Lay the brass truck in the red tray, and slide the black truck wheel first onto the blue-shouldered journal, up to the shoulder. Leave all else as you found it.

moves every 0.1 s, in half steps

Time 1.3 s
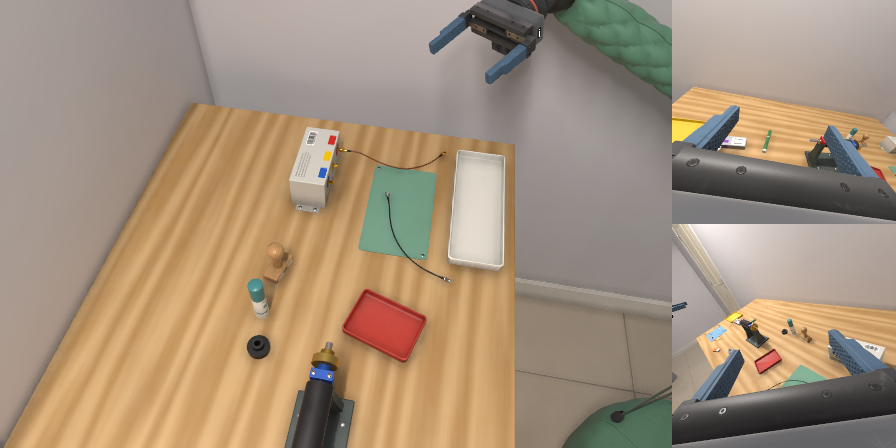C553 R546628424424524439440512579110e699661421 L514625224408517534534497594110e671618135

R502498501 L502496501
R496504491502498501500
R486512474503496503500
R471524453507494504500
R460536433511490505460
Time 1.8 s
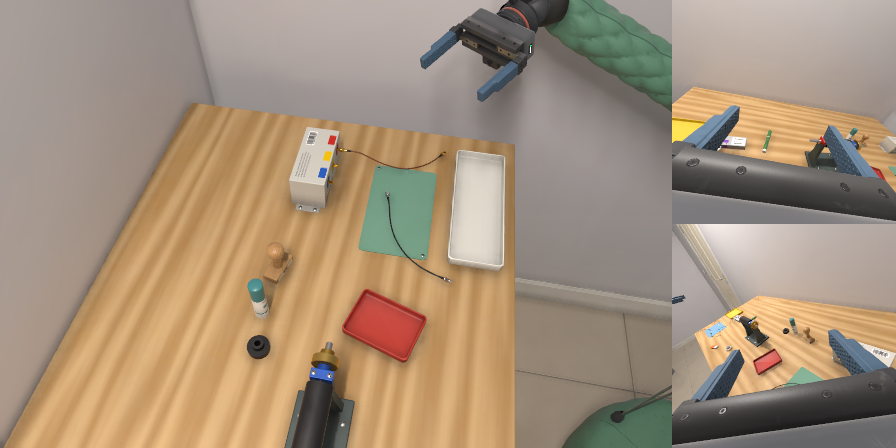C553 R542632417426525438437507578110e697662419 L514624224408517534534497594110e671618135

R454540423515488506460
R454544417519486507460
R452542417520482510460
R453544419522480510477
R451542419524480511500
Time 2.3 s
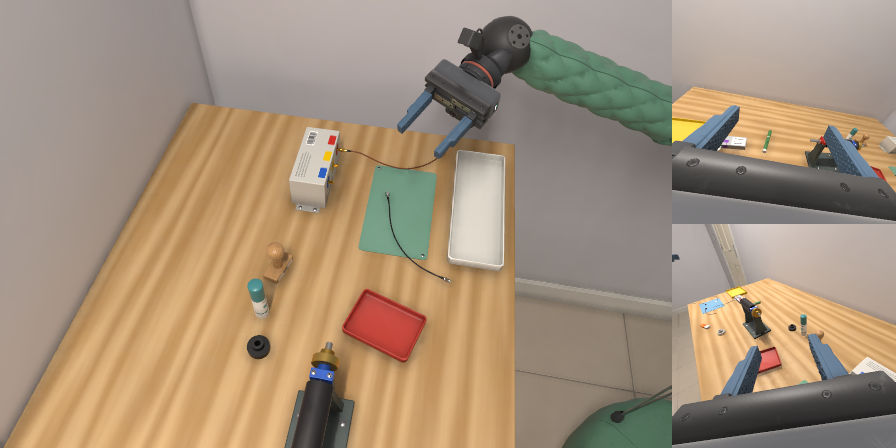C553 R528645394434531432426488566061e686664416 L514625224408517534534497594110e671618135

R451544419524480511500e436502485
R451544419524480511500
R454542417524480511500
R454540417526478511500 L503496503
R453542419524480511500
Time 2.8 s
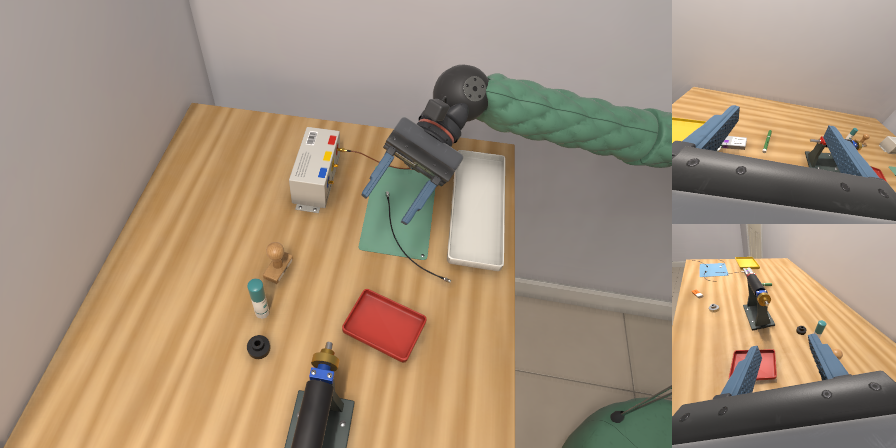C553 R514657371444541428417467545061e670663413 L514625224408517534534497594110e671618135

R453540419522482510500
R456540418523482508500
R454538415521482508500
R454538417518484509500
R458536418516486509500
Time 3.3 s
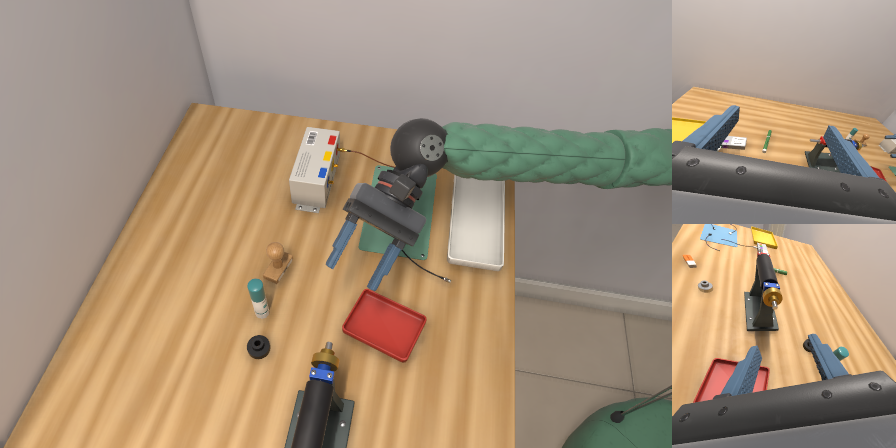C553 R501669348452550428415453524061e653661406 L514625224408517534534497594110e671618135

R460534417515488506500
R467528429509494505500
R478518444
R490510466
R497500487500500500500
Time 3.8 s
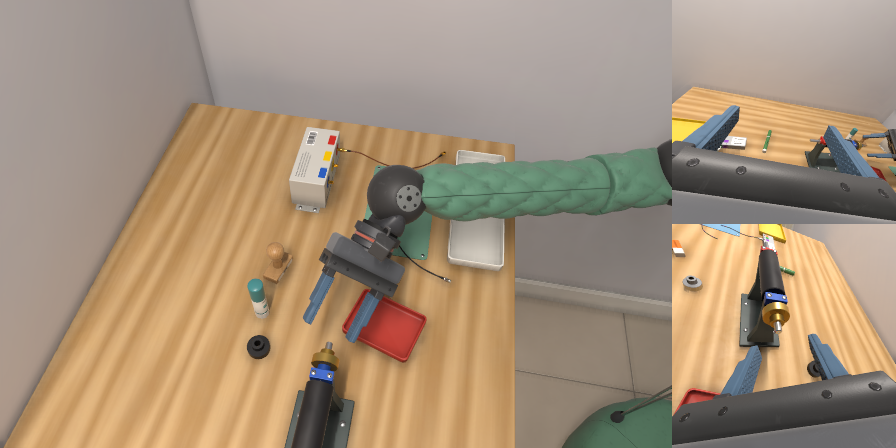C553 R494675333454553429415450518061e643661396 L514625224408517534534497594110e671618135

hold
hold
hold
hold
hold
R505496503
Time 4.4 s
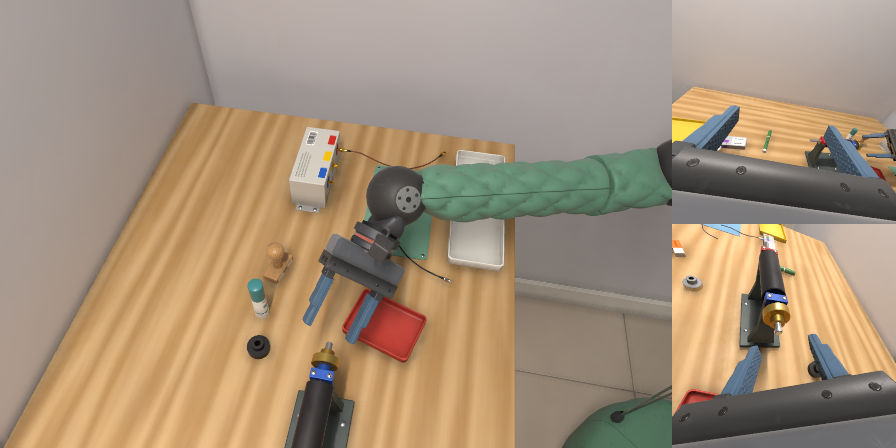C553 R494675333454553429415450518061e643661396 L514625224408517534534497594110e671618135

R505496505
R503496505
hold
hold
R499498487
R497498472
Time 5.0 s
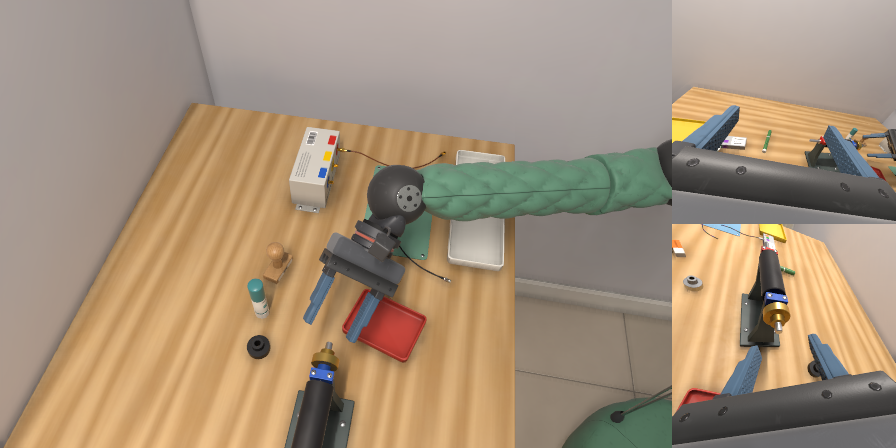C553 R494675332454553429415450518061e643661396 L514624224408517534534497594110e671618135

R497498464
R497500464
R497498466
R496496470
R498496483
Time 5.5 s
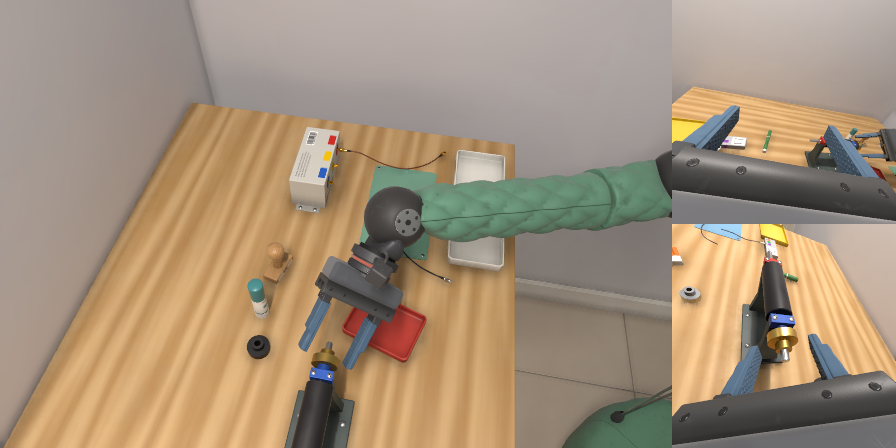C553 R493675322454553429415450518061e641661390 L514625224408517534534497594110e671618135

hold
hold
R501496502500500500460
R502496501500500500460
R502496501500500500460
R502496501500500500460
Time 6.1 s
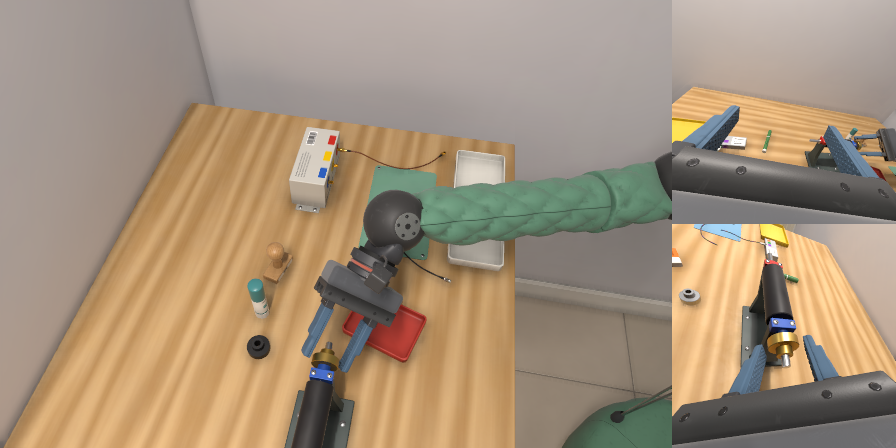C553 R493675322454554429415450518038e641661389 L514625224408517534534497594110e671618135

R501496502500500500462
hold
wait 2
R505498518
R508498533
R511498544
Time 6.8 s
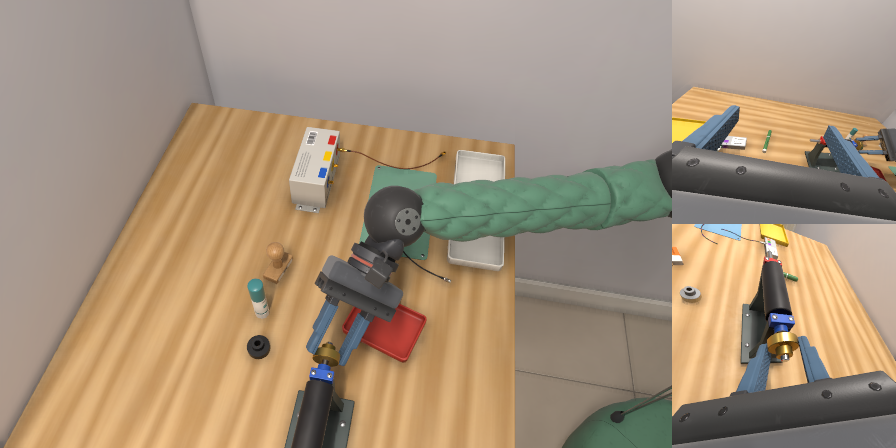C553 R493675324454554429415450517037e641661391 L514625224408517534534497594110e671618135

R511498544
R509496542
R510498540500498500500
R510498538508496502500
R512498532517492505500
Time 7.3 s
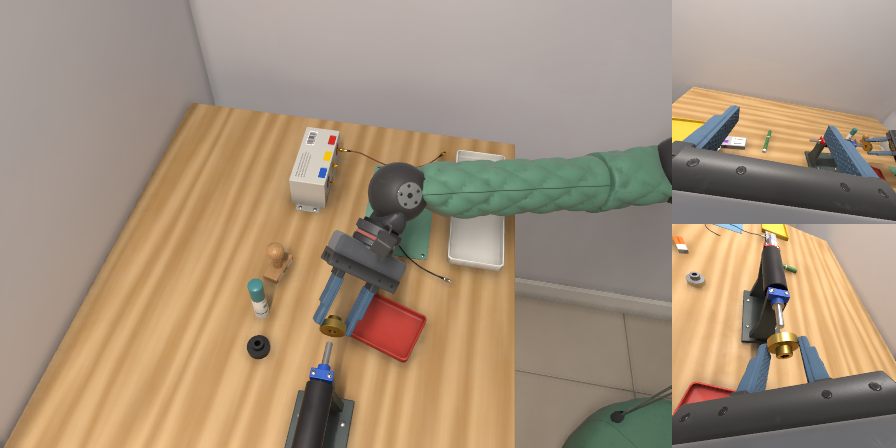C553 R495675334455554429415450516037e644661398 L514624224408517534534497594110e671618135

R514498531525490507500
R518502532531486506500
R519504530535484507500
R518504524535484507500
R518504519533486509500
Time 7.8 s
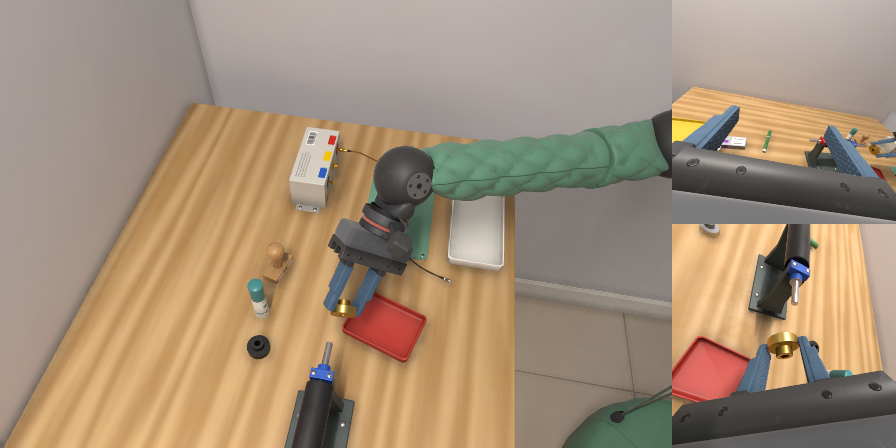C553 R500677342459571443418443489037e643656409 L514624224408517534534497594110e671618135

R518504517535486509500
R519504515535486507500
R519506513533486507500
R519506513533486507500
R520508512535484507500
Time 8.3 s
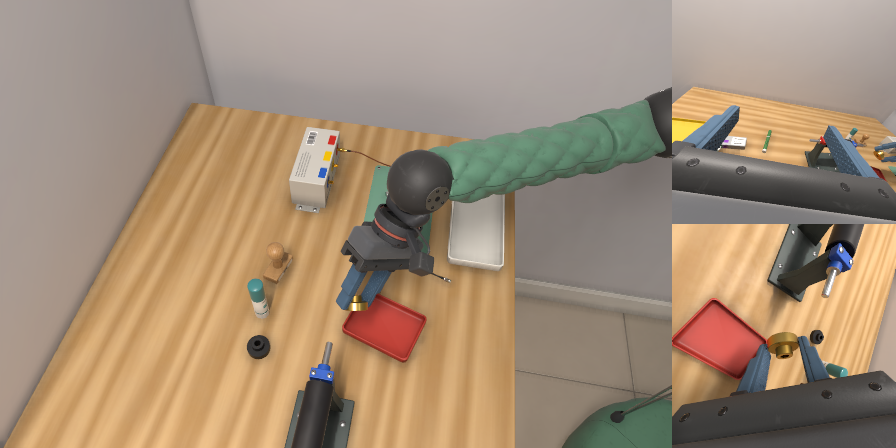C553 R504679346459583462426446460037e641652417 L514625224408517534534497594110e671618135

R518506511535484507500
R518508509535486507500
R517508507533486509500
R519510507533486509500
R519510507533486507500e484484512
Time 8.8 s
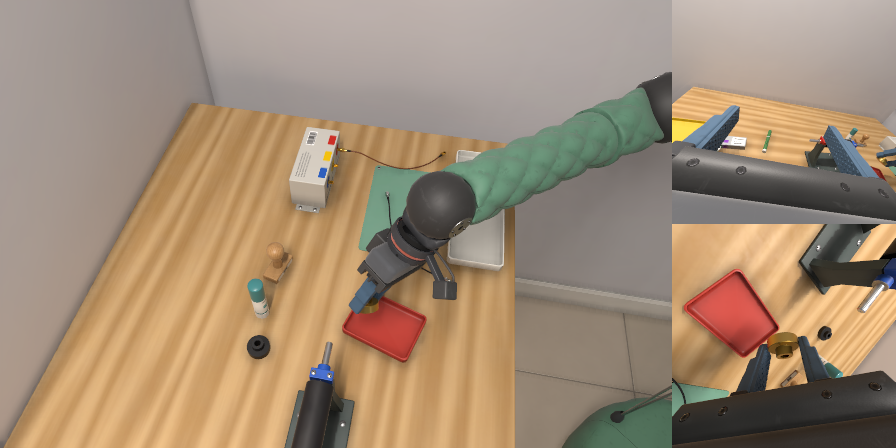C553 R508682348456589485437458435037e640649423 L514625224408517534534497594110e671618135

R519510507533484507500
R517512507535484507500
R519516505535486507500
R520516503533486507500
R518518503533486509500
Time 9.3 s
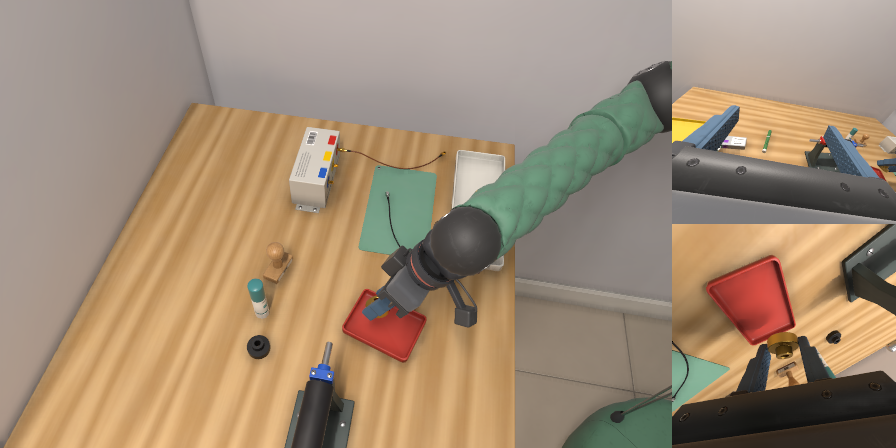C553 R513687349451587507450478416037e638646426 L514625224408517534534497594110e671618135

R518522503535486509500
R515524504533486507500
R512524503528488505500e486496496
R508520502517492505500e487496494
R506512502510496503500
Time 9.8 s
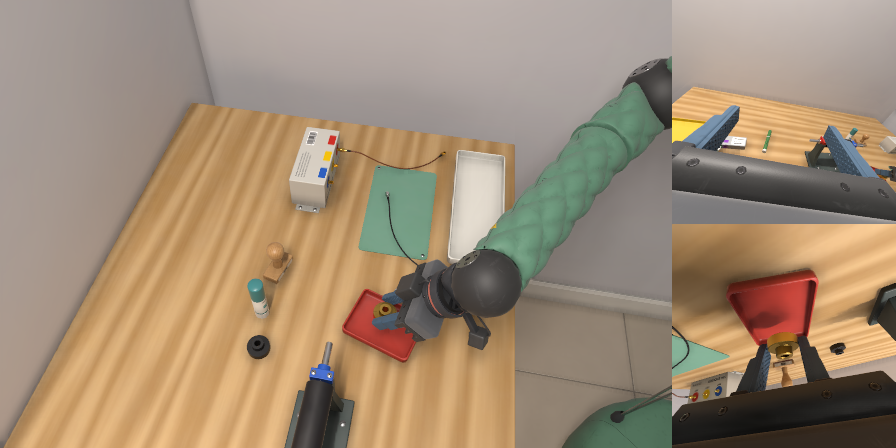C553 R516693350444579523461499408037e637645426 L514625224408517534534497594110e671618135

hold
hold
R502496501
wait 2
R501510502
R501524502
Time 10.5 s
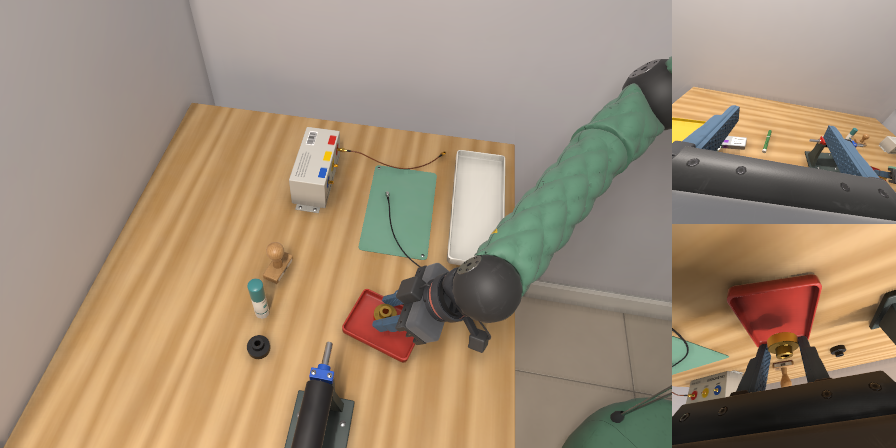C553 R516695350444579524461500408037e637646426 L514625224408517534534497594110e671618135

R503530503499500502500
R504526501
R502518501
R502510501500500500510
R502504501500500500509
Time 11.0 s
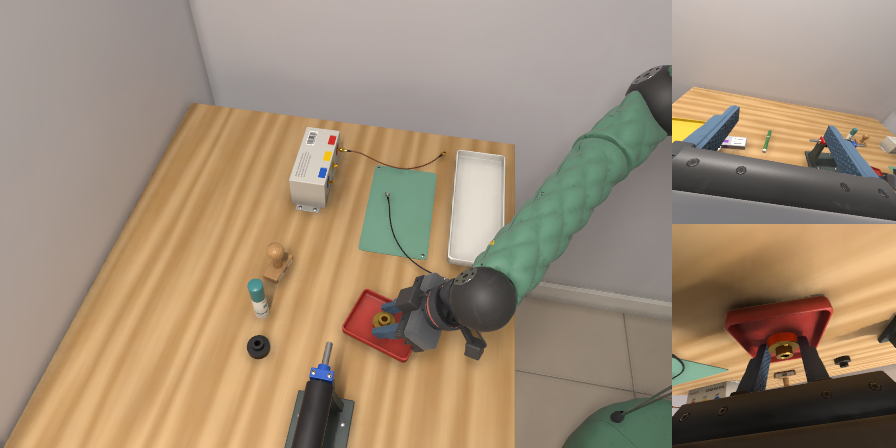C553 R516702350443579524461500408037e638647424 L514624224408517534534497594110e671618135

hold
hold
hold
hold
R501478502
R499456502e484490506
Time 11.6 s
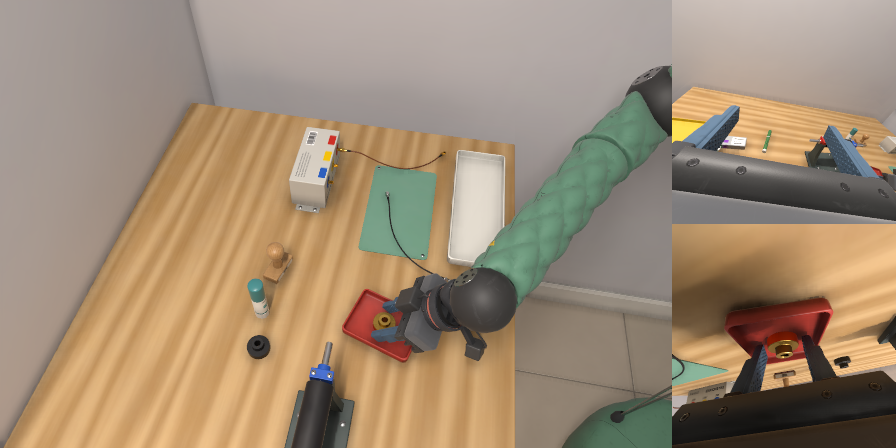C553 R516701350443579524461500408046e638647424 L514625224408517534534497594110e671618135

R492438500498502499500e474486503
R482428497495508497500e466488489
R465434493489518493500e454494465
R449446488486526490500
R445462487485530488500 L502498501
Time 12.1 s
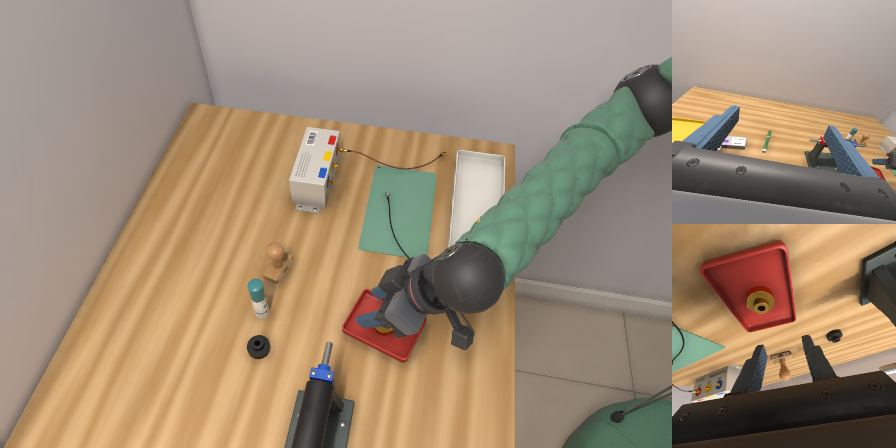C553 R508685348450583525450496413046e629645420 L514625224408517534534497594110e671618135

R445474489483532487500
R451484491483532487500
R451486491483532487495
R453492491483532487500e446486432
R455496492482530489500 L503496503
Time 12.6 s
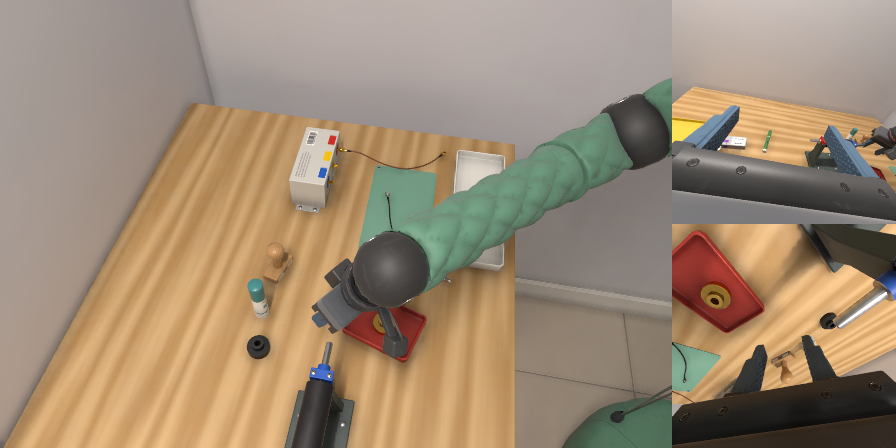C553 R494681345468592523426491433045e616644402 L514625224408517534534497594110e671618135

R452498493482530489500
R453500491483532487500
R455502492485532488500
R453504491484530490500
R452508493482530489500
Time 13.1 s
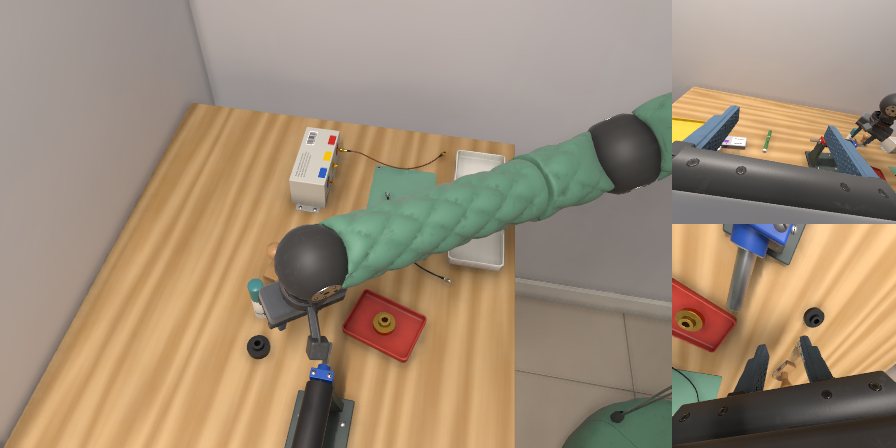C553 R480683342485598515409493459041e604639386 L514625224408517534534497594110e671618135

R450510493482530489500
R448516492484530490500
R448522492484528490500
R460528493488522492500
R474530495491518494500
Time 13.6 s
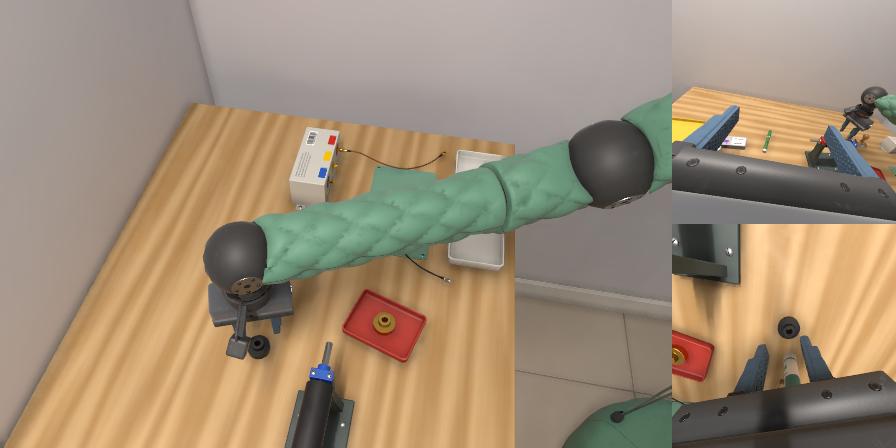C553 R466689340498600502401499485041e591628371 L514625224408517534534497594110e671618135

R490518499495510497500
hold
hold
hold
hold
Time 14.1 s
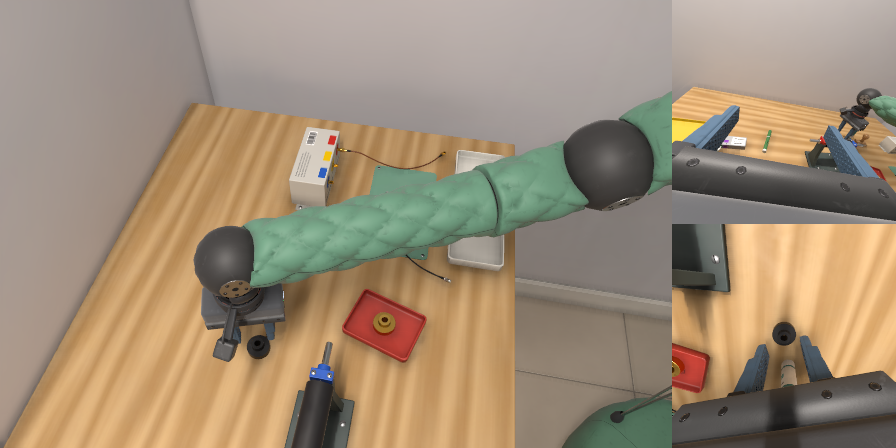C553 R465692339500600500401500489041e589625369 L515624224408517534534497594110e671618135

hold
R502508501
R503522503
R503528503
R504528501
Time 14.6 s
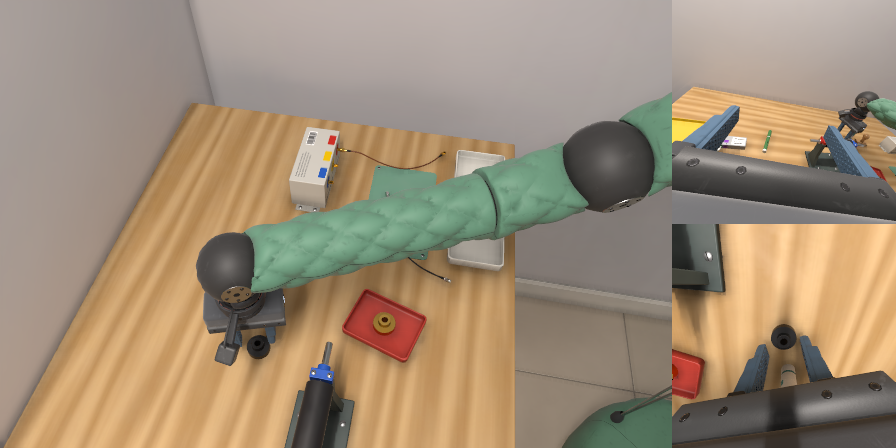C553 R465696339500600500401500489041e588625368 L514625224408517534534497594110e671618135

R504526501
R504524501
R504512501
R504502501
hold
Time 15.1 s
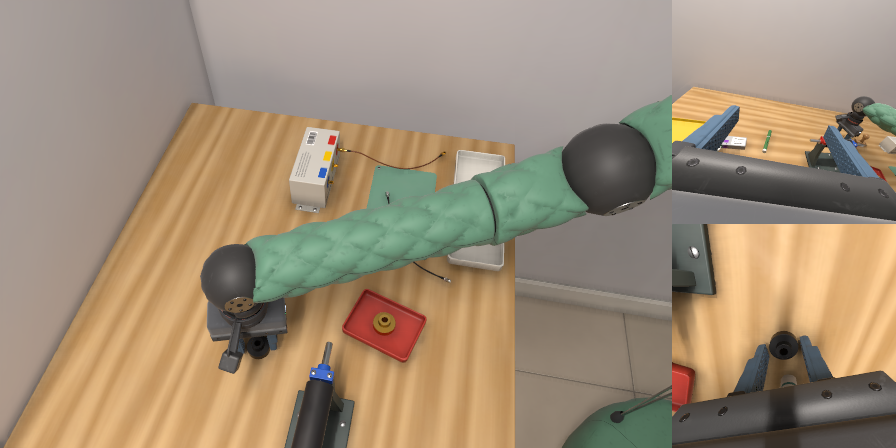C553 R465701339500600500401500489041e588625366 L514625224408517534534497594110e671618135

R503496503499500502460
hold
R503498503
R502498501
hold
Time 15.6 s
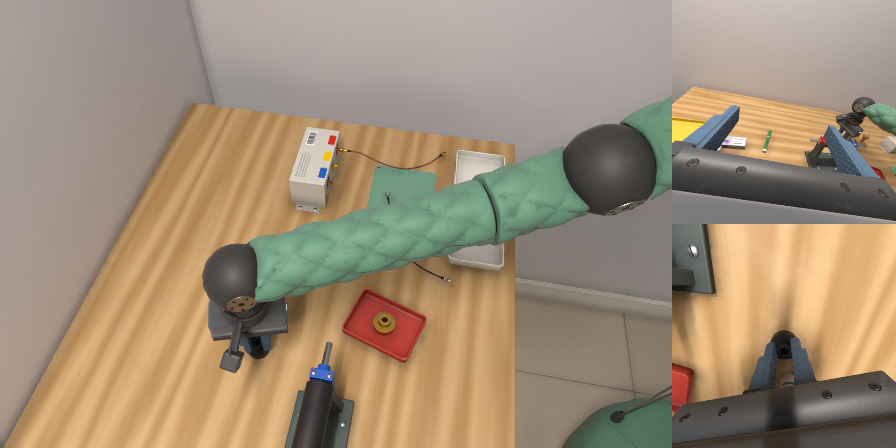C553 R465702339499600500401499489018e588625366 L514625224408517534534497594110e671618135

hold
hold
hold
R503476503
R505456503496500501500e490488508
R507444504484498504500e502502523
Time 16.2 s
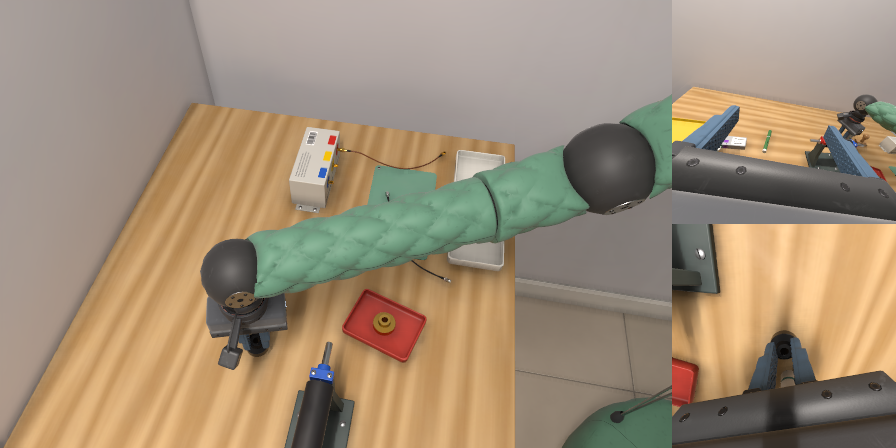C553 R465697339499600499401499489018e589626368 L514625224408517534534497594110e671618135

R513446506473496507500
R518452509466496510500
R521458508464496511500 L503496503
R522466510464496511500
R525470509464496511500
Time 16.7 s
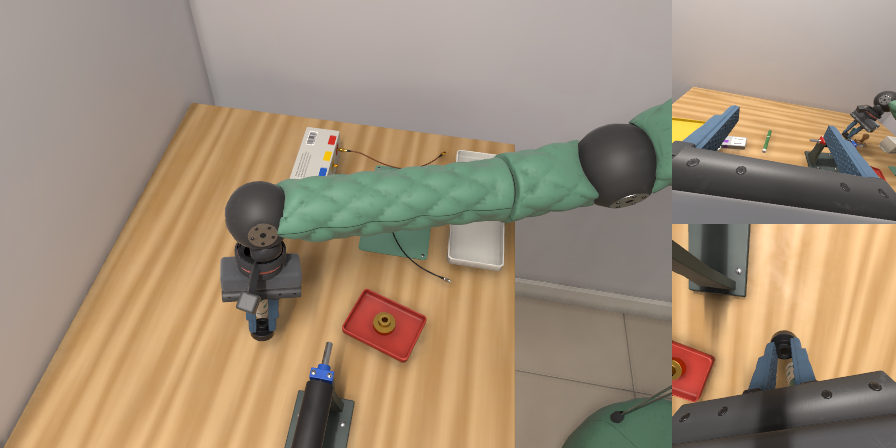C553 R469686341491595471402487487018e600636378 L515624224408517534534497594110e671618135

R527474509464496511500 L502498501
R528476510464496511500
R529478508464496511500
R529480508464496511500
R529484508464496511500
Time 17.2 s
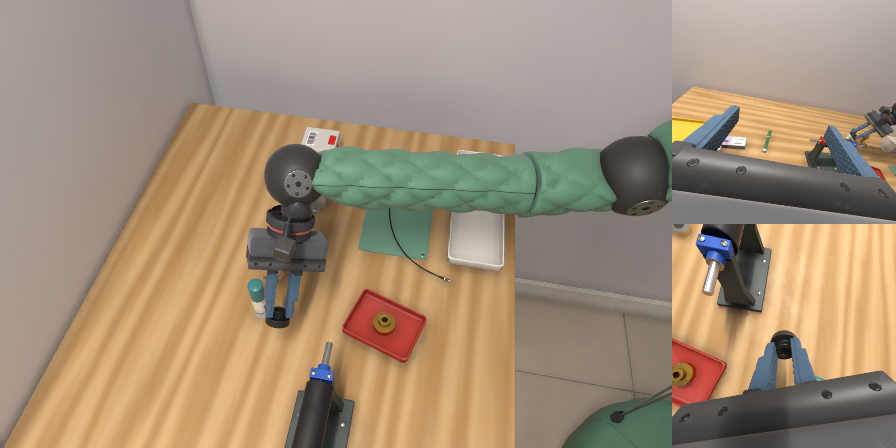C553 R476680343484580442404473491018e612646381 L514625224408517534534497594110e671618135

R529484508464496511500
R529486506464496511500
R529486506464496511500
R530488504464496511500
R532488504464496511500
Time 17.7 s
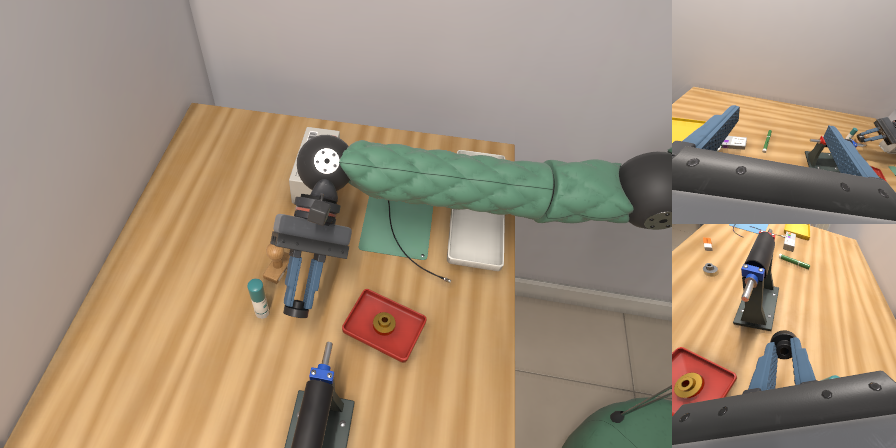C553 R484677344479554419408462498018e621653379 L514625224408517534534497594110e671618135

R532488503464496511500
R535488501466496512500
R535488499466496512500
R536490495464496511500
R539492488464494511500
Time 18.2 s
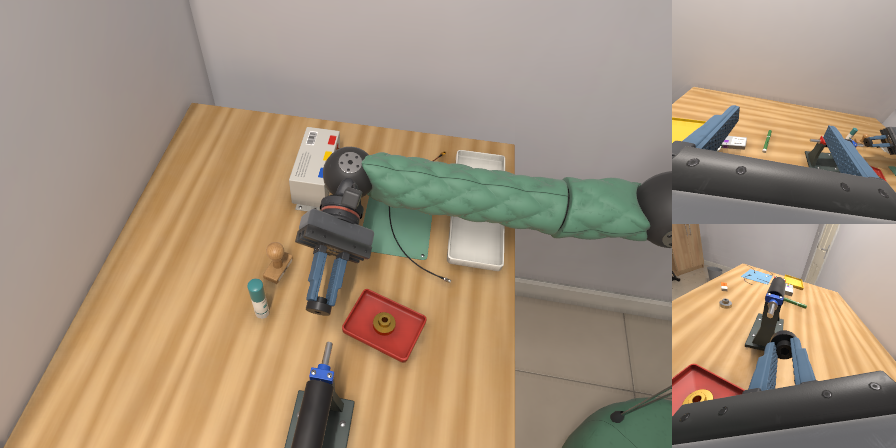C553 R492674344478523405412453509018e629658373 L514625224408517534534497594110e671618135

R534492480468496512500
R524492473473496509500
R510496470479498507500
R500496469489498503500
R497498472
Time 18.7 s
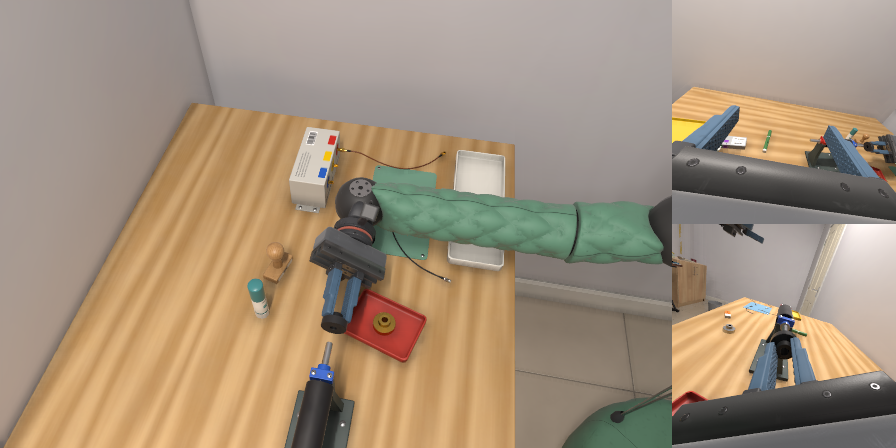C553 R497674336480500402415450517019e631659365 L514625224408517534534497594110e671618135

R499496487
hold
hold
R502496501 L503496503
hold
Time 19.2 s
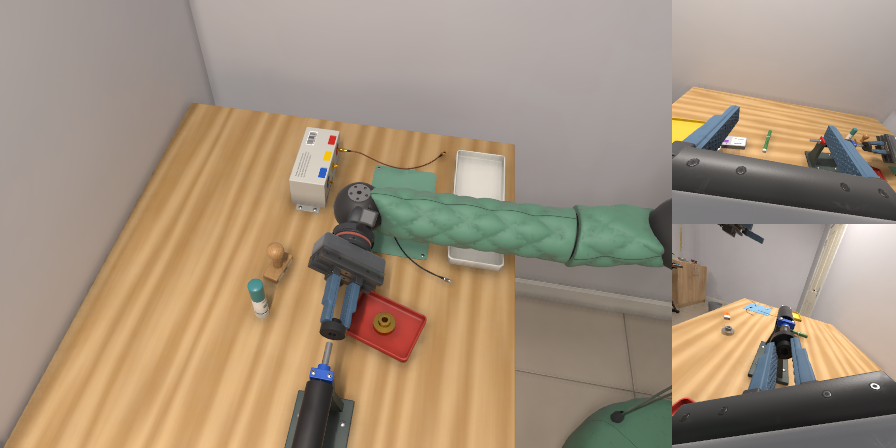C553 R497673335480500402415450517019e631659364 L514625224408517534534497594110e671618135

hold
R502498501
hold
R502496501
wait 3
R500496500
R499496496
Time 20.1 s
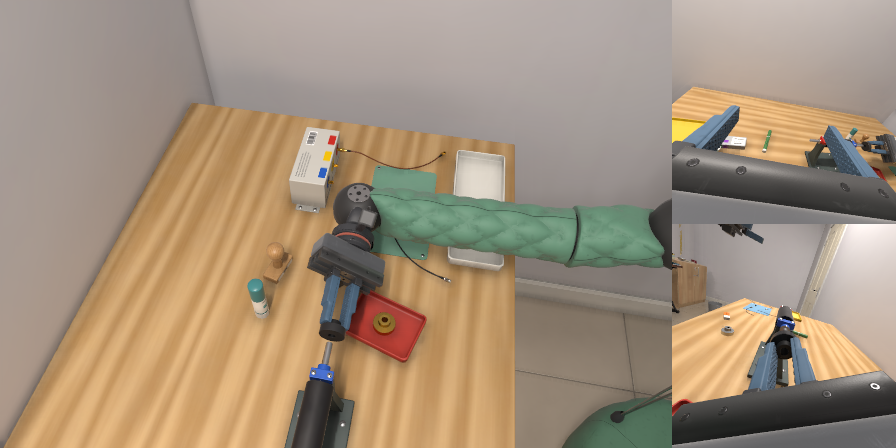C553 R496673334480500402415450517019e631659364 L514625224408517534534497594110e671618135

R498496491
R501498490
R501498490
R501496490
R500496492
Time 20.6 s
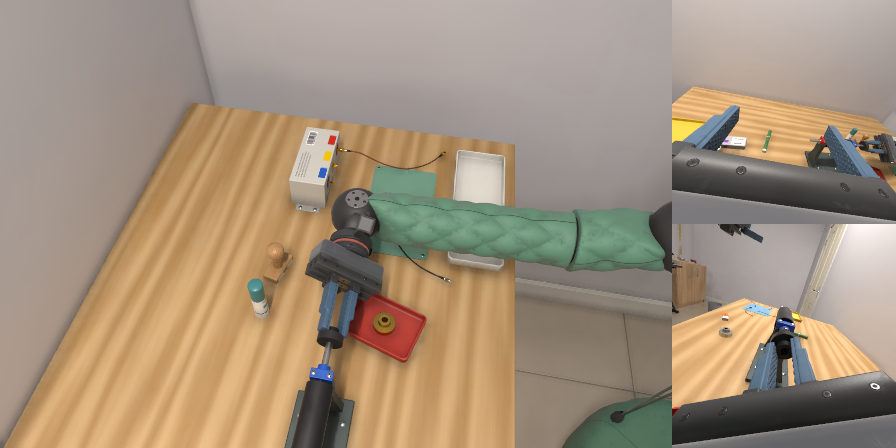C553 R496673331480500402415450517019e630659362 L514625224408517534534497594110e671618135

R500496492
R500496492
R499496489
R500496492
R500496492
